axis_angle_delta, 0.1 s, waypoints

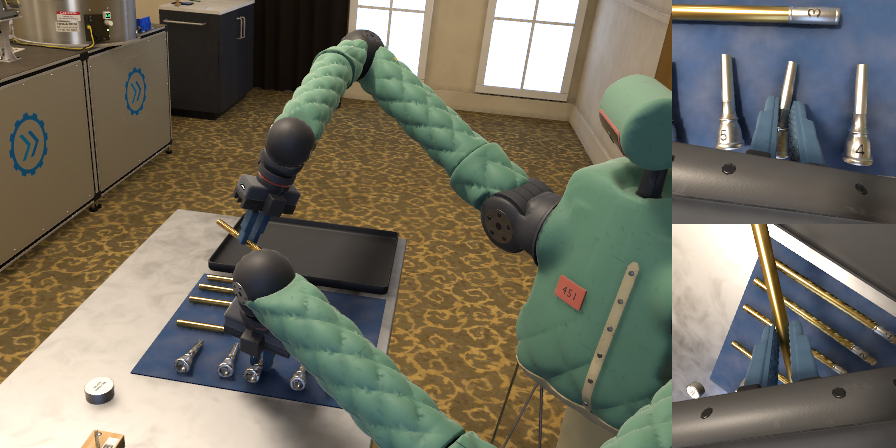R 604 -457 124, 28 -22 -94, -96 3 -29, 12. L 699 -232 20, -18 -32 -93, -58 80 -16, 12. Camera 1145 538 679, -55 -73 -42, -82 57 6

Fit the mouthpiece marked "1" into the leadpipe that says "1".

right position: 0.0 0.0 0.0; rotation: -0.58 0.62 -0.53 0.1; gripper: 0.0
left position: 0.0 0.0 0.1; rotation: -0.73 -0.67 0.15 0.1; gripper: 0.0
